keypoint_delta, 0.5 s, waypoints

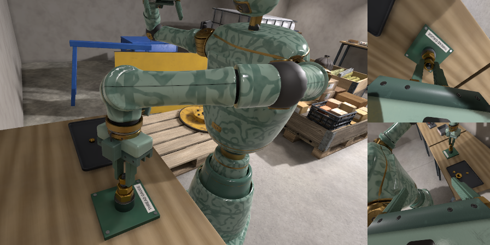R -57 88 929, 31 62 -72, -93 4 -37, 110. L -85 374 380, 0 100 -1, 84 -1 -54, 23. Camera 476, 6 50 86, 99 -13 0

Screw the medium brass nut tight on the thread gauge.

R499500499 L499501500493499502509499497
